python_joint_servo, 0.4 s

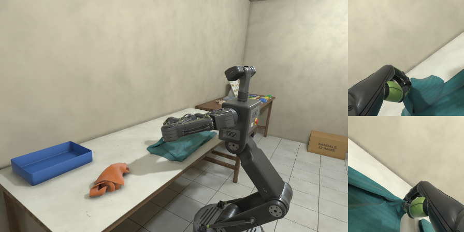R joints 54 74 -78 118 -5 -44 90, 530 -314 860, 53 0 -85, 85 1 53, 0, tips 16 46 122, 16 61 126, 3 53 124, -13 50 122, -28 52 109. L joints 72 53 -88 138 4 -87 89, 476 159 938, 55 1 -84, -84 -2 -55, 0, tips 17 -48 121, 25 -58 125, 4 -55 124, -12 -52 122, -28 -54 109. Torso joints 354. Base. Camera -374 1332 1438, 54 -80 -27, -82 -57 5
right.servo_j([0.938, 1.291, -1.356, 2.066, -0.092, -0.760, 1.568])
right.gripper.move(0.000)
right.move_thumb(0.016, 0.046, 0.122)
right.move_index(0.016, 0.061, 0.126)
right.move_middle(0.003, 0.053, 0.124)
right.move_ring(-0.013, 0.050, 0.122)
right.move_little(-0.028, 0.052, 0.109)
left.servo_j([1.260, 0.923, -1.533, 2.417, 0.063, -1.517, 1.550])
left.gripper.move(0.000)
left.move_thumb(0.017, -0.048, 0.121)
left.move_index(0.025, -0.058, 0.125)
left.move_middle(0.004, -0.055, 0.124)
left.move_ring(-0.012, -0.052, 0.122)
left.move_little(-0.028, -0.054, 0.109)
torso.move(0.354)
base.move(0.000, 0.000, 0.000)

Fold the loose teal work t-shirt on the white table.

right.servo_j([0.828, 1.307, -1.340, 2.088, -0.342, -0.783, 1.744])
right.move_thumb(0.019, 0.071, 0.109)
right.move_index(0.020, 0.038, 0.117)
right.move_middle(0.004, 0.047, 0.121)
right.move_ring(-0.013, 0.051, 0.122)
left.servo_j([1.101, 0.934, -1.643, 2.504, -0.258, -1.601, 1.616])
left.move_thumb(0.019, -0.070, 0.109)
left.move_index(0.020, -0.040, 0.118)
left.move_middle(0.005, -0.049, 0.121)
left.move_ring(-0.013, -0.052, 0.122)
